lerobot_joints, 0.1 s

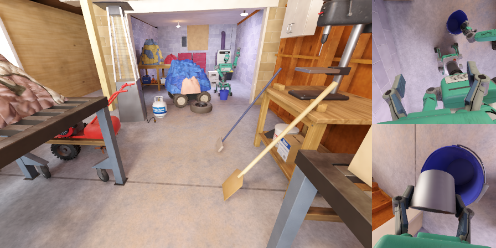R joints 97 17 36 108 35 53 50, 515 -191 424, 55 -6 -83, -79 27 -55, 81. L joints 161 4 33 52 -15 -114 25, 438 180 1139, 0 0 -100, 0 -100 0, 116. Torso joints 7. Base. Camera 4843 -1834 1344, -90 11 -43, 13 99 -2
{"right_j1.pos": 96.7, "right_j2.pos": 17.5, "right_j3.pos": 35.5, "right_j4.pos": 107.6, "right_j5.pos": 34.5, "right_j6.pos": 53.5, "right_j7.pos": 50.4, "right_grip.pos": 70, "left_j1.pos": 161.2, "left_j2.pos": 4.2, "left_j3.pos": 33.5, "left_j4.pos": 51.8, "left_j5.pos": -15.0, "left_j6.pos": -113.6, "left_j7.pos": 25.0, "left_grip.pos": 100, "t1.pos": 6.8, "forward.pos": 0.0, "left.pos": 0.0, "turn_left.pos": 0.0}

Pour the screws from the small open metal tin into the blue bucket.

{"right_j1.pos": 93.2, "right_j2.pos": 10.6, "right_j3.pos": 31.6, "right_j4.pos": 98.8, "right_j5.pos": 31.5, "right_j6.pos": 55.3, "right_j7.pos": 45.1, "right_grip.pos": 61, "left_j1.pos": 161.3, "left_j2.pos": 4.3, "left_j3.pos": 33.5, "left_j4.pos": 51.9, "left_j5.pos": -15.0, "left_j6.pos": -113.6, "left_j7.pos": 25.0, "left_grip.pos": 100, "t1.pos": 6.8, "forward.pos": 0.1, "left.pos": 0.0, "turn_left.pos": 0.0}
